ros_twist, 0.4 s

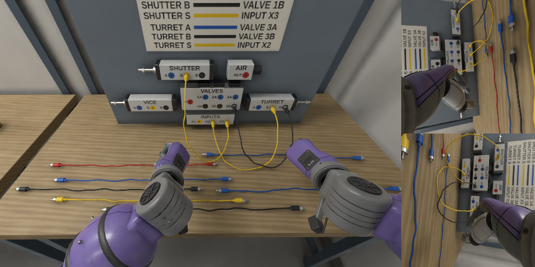R 468 -291 135, 52 -62 -59, 81 58 9, 9, tips 15 30 124, 15 64 126, 6 43 74, -10 40 66. L 471 106 120, 53 61 -59, -80 60 -9, 9, tips 15 -30 124, 15 -64 125, 6 -43 74, -10 -40 66. Base. Head 0 45. Camera 164 0 527, 71 0 -70, 0 -100 0

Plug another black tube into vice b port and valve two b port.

right_twist: {linear: {x: -0.128, y: 0.032, z: -0.043}, angular: {x: -0.06, y: 0.06, z: -0.64}}
right_gripper: {position: 0.009}
right_thumb: {thumb_x: 0.000, thumb_y: 0.000, thumb_z: 0.000}
right_index: {index_x: 0.000, index_y: 0.000, index_z: 0.000}
right_middle: {middle_x: 0.000, middle_y: 0.000, middle_z: 0.000}
right_ring: {ring_x: 0.000, ring_y: 0.000, ring_z: 0.000}
left_twist: {linear: {x: -0.116, y: 0.200, z: -0.022}, angular: {x: 0.05, y: 0.04, z: 0.59}}
left_gripper: {position: 0.009}
left_thumb: {thumb_x: 0.000, thumb_y: 0.000, thumb_z: 0.000}
left_index: {index_x: 0.000, index_y: 0.000, index_z: 0.000}
left_middle: {middle_x: 0.000, middle_y: 0.000, middle_z: 0.000}
left_ring: {ring_x: 0.000, ring_y: 0.000, ring_z: 0.000}
cmd_vel: {linear: {x: 0.000, y: 0.000}, angular: {z: 0.000}}
head: {pan: 0.00, tilt: 0.00}
